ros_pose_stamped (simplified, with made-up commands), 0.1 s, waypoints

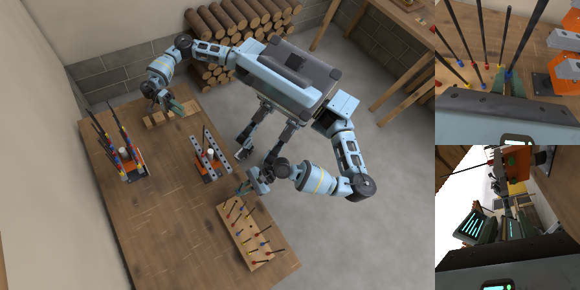R 492 -321 937, -7 100 0, 0 0 -100, 44. L 619 116 897, 72 -39 -57, -48 -88 0, 14. Base. Camera 948 181 1876, -40 -25 -88, -63 78 7
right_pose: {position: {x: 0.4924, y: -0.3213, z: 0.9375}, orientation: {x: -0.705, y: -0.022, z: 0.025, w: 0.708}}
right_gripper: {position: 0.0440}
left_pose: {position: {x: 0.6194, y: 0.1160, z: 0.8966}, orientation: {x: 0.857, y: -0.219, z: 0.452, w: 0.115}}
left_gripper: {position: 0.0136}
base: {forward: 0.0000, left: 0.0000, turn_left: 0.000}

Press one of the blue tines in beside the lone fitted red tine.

right_pose: {position: {x: 0.4920, y: -0.3214, z: 0.9380}, orientation: {x: -0.704, y: -0.022, z: 0.024, w: 0.709}}
left_pose: {position: {x: 0.6151, y: 0.1076, z: 0.9277}, orientation: {x: 0.859, y: -0.214, z: 0.452, w: 0.112}}
left_gripper: {position: 0.0000}
base: {forward: 0.0000, left: 0.0000, turn_left: 0.001}
